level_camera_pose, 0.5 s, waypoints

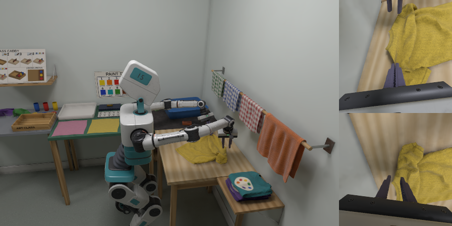R 436 948 1416, 13 95 29, -99 11 10, 34. L 368 983 1646, 33 84 -43, -90 14 -41, 2. Base. Camera 1024, 1 44 90, 100 -2 0
R609737604513595529401511510034 L592746661533584457410514459002 B500500500

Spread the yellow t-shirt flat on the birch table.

R610748607513596526401510513030 L592746661533584457410514459000
